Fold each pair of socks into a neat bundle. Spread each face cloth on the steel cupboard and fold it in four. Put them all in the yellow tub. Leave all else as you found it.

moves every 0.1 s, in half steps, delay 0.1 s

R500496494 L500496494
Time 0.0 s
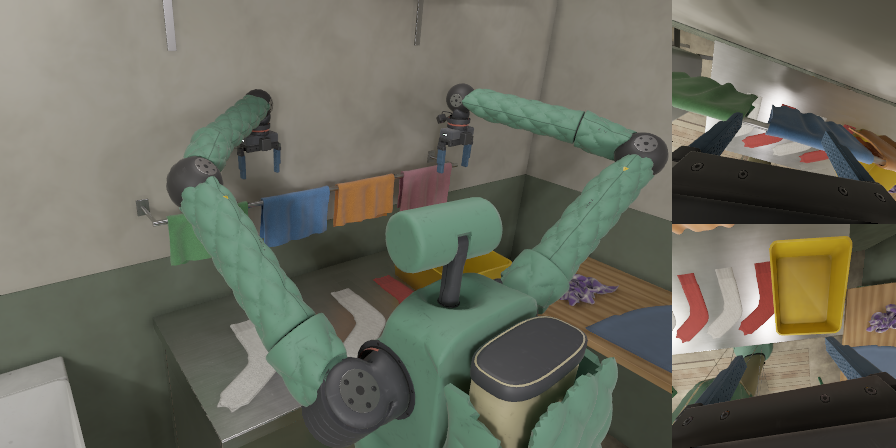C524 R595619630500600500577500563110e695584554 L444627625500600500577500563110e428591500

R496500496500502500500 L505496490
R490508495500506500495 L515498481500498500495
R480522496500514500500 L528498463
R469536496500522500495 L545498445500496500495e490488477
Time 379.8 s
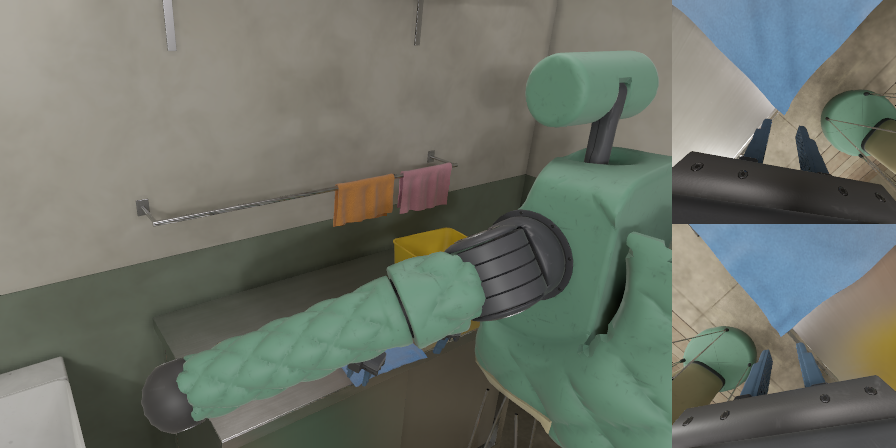C524 R578730550478595520489477597035e689656614 L521730514491595528583523450035e445650406

R495506491530478497506 L510506502510522526505
R495506491530478497500 L510506502510522526500
R493506493528478498500 L511506500512522527500
R493508493528480498500 L510506502512522527500e503508530
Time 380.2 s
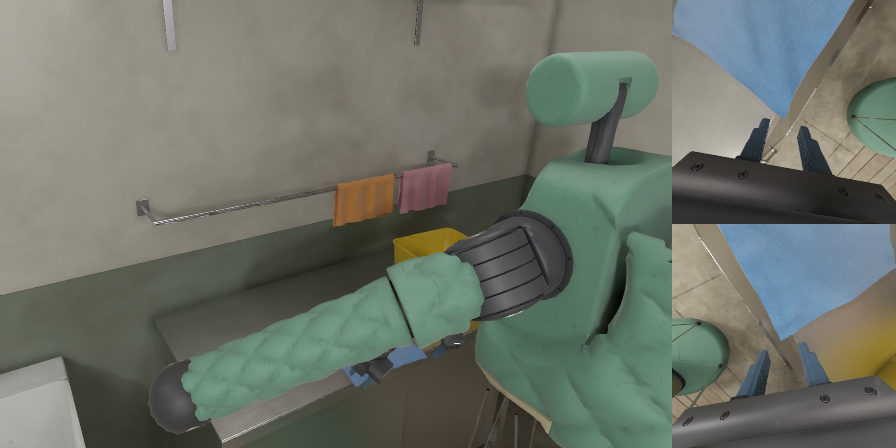C524 R577731549475591534475460588041e682658613 L522731514480591537571540441040e446652408

R495508491528478498500 L511508503512522527500e502506531
R492508491528478498500 L511508503510522526500
R493508493526480498500e454498507 L510510502509520524500
R495508491520486498500 L507508502506514519500
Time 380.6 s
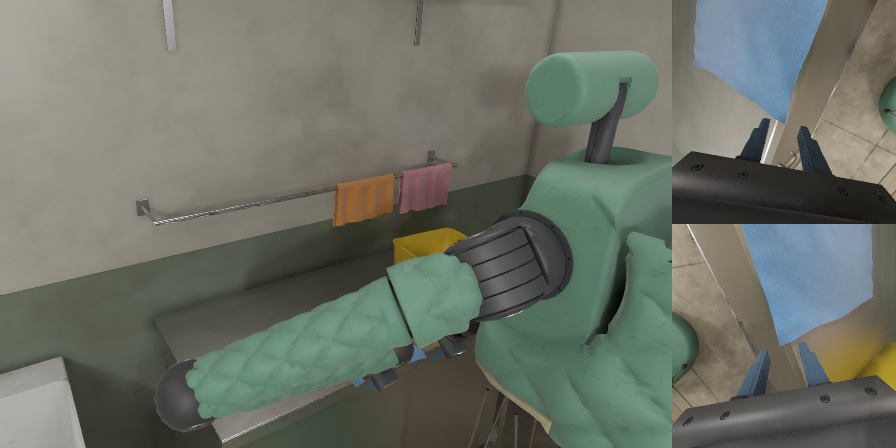C524 R574732548469582548462443573041e674661613 L524732515470583547551556435040e447655412

R497506494513490499500 L507506502505510512500
hold
hold
hold
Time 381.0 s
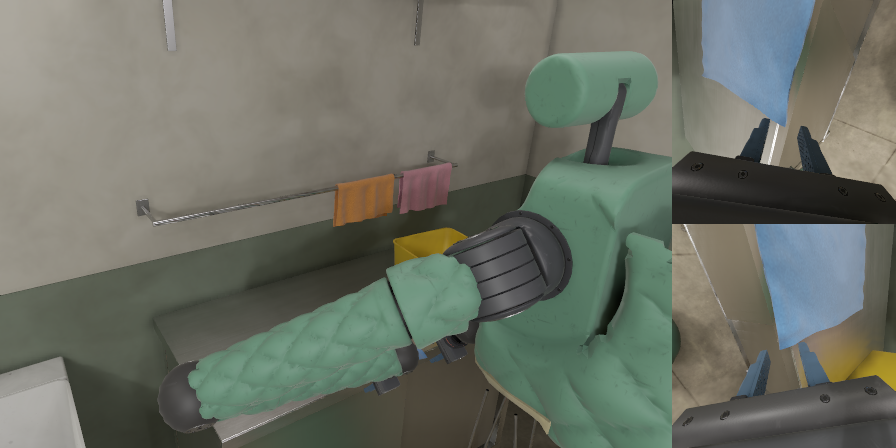C524 R574732547467579552458438566041e669662613 L525733516467579552543561434040e447657413

hold
hold
R503504500
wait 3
R501506499 L503504500
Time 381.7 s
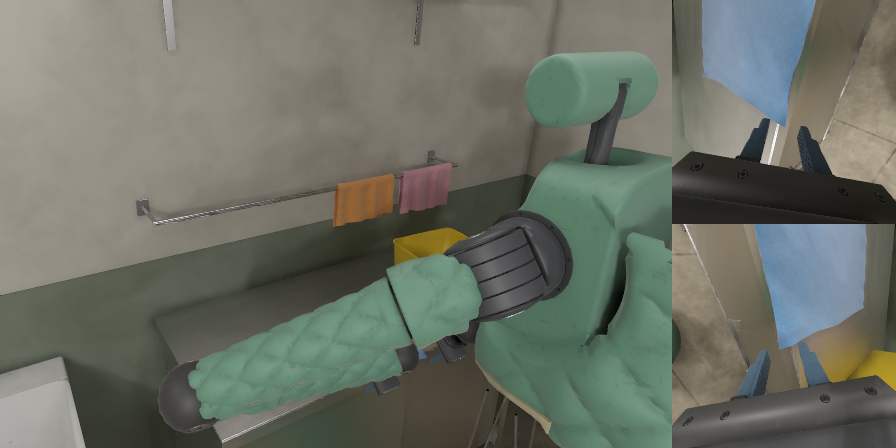C524 R574733548467579552458438566041e669662613 L525733516467579552543561434040e447657413

R500510500 L500508503
R497516503 L498516507500500503500
R496520504 L497520511
R494522508 L495522513
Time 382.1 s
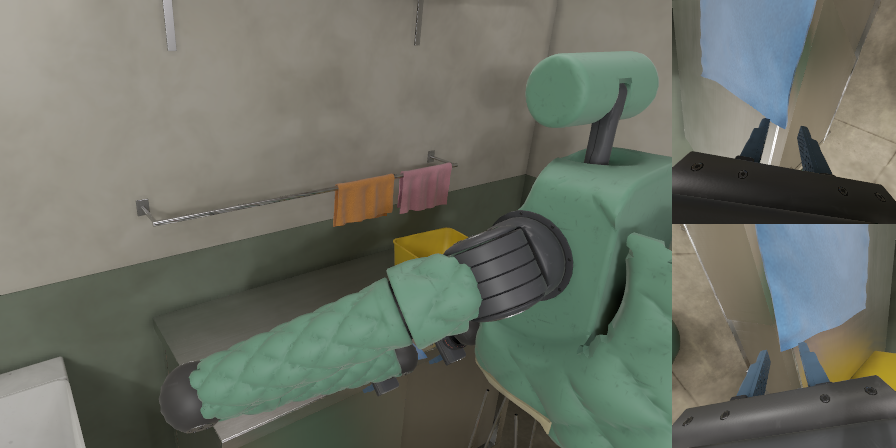C524 R573735549467579552458438566041e669663613 L524735518466579552542562434040e448658414

R492522512500498500500 L492520515
R491518514 L492516515
R492514515 L492514515
R494510511 L494512511
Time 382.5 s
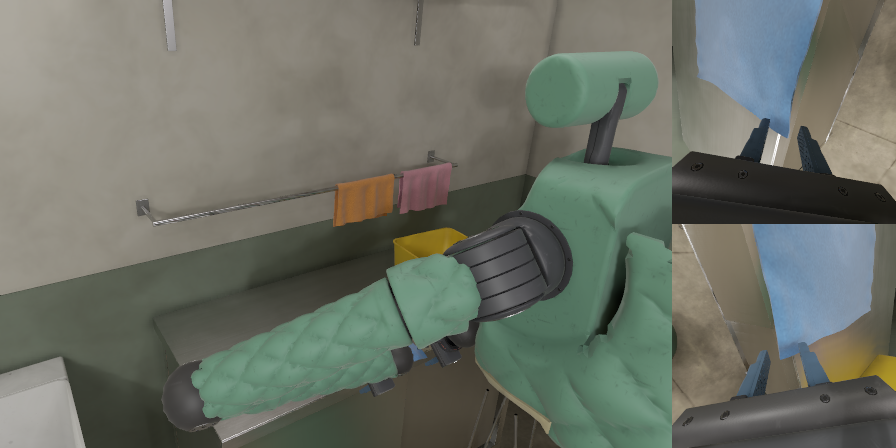C524 R571739552467579552457438566041e670662613 L521739521466579552543562434040e448659416

R497508506e490486507 L498508507
R499504501
hold
R503502497
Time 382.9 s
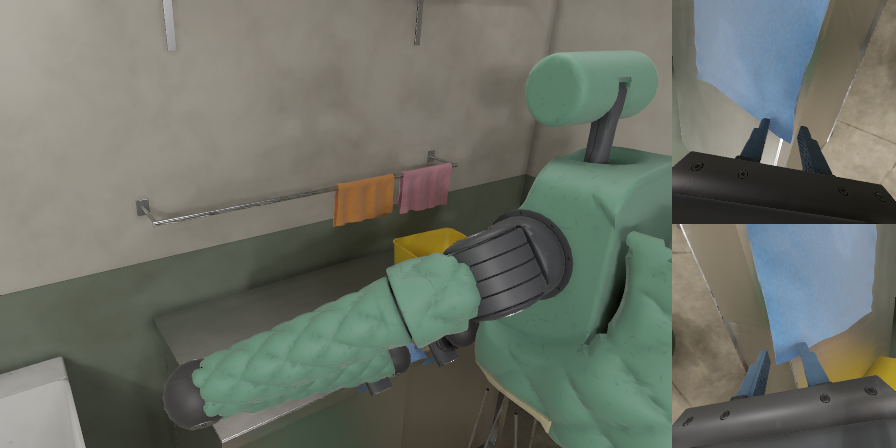C524 R570740553467579552457438566041e669661613 L521739522466579552543562434040e448658416

R503502497500500500488 L503502497500500500488
L501500499
R501500499
hold
hold
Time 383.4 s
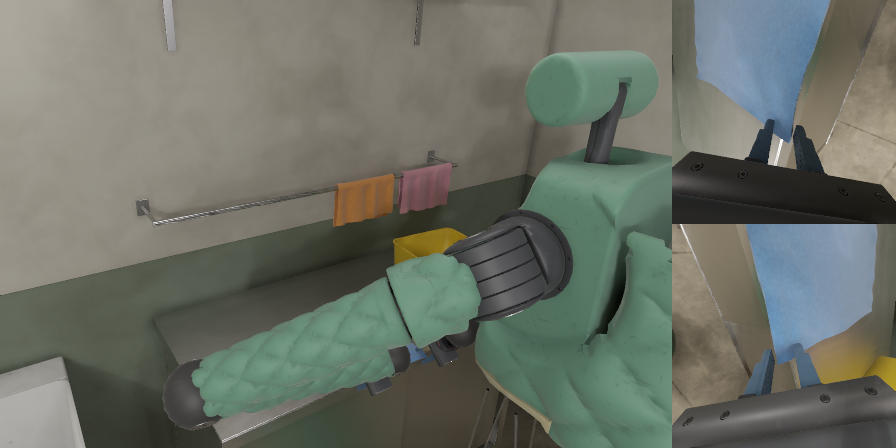C524 R570740553467579552457439566029e669661613 L521739522466579552543562434028e448658416

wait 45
R503502497501500501490 L503502497500500500488
R503502497501500501490
R501502499500500500495 L501500499
hold
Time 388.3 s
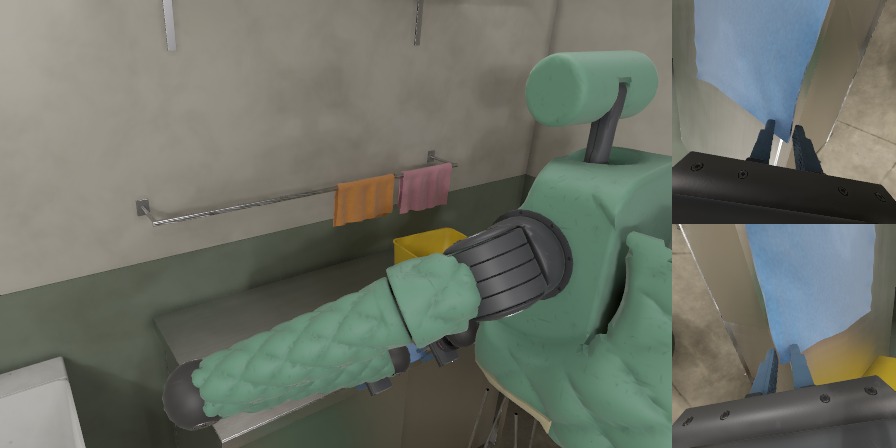C524 R570740553466578552458438566019e669662613 L521739522466579552543562434016e448658416

R501502499500500500492 L503502500499500501484
R503500497500500500492 L504502499
R501500499500500500495 L503500497
R501500499
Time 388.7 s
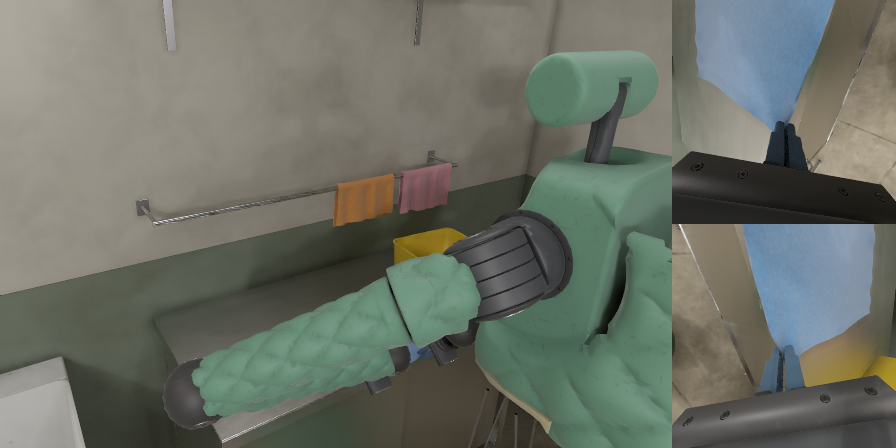C524 R570739553466579552458438566005e669661613 L521739522466579551543562434002e448658416

hold
hold
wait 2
R500496500 L501498501
R500490503 L500492506
